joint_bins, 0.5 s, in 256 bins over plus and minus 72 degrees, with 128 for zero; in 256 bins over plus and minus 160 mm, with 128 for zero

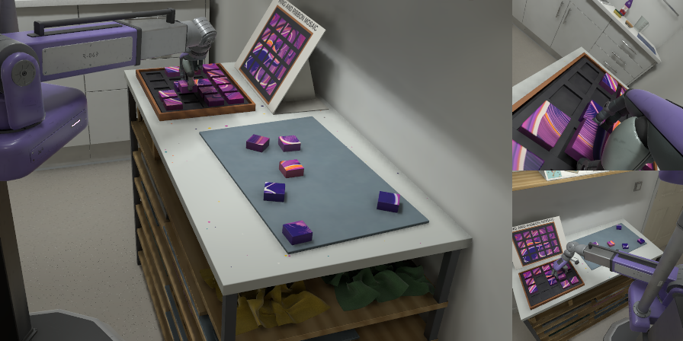R joints -67 84 154 34 -66 -67, 218 665 63, 0 0 -100, -57 82 0, 45, tips 16 15 122, 24 75 123, 6 75 123, -8 29 64, -17 31 57. Torso joints 695. Base. Camera 893 -1068 827, -21 84 -50, 96 27 5

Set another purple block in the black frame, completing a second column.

128 127 131 129 128 125 81 128 128 128 128 128 128 128 128 128 128 128 128 128 128 128 128 128 128 128
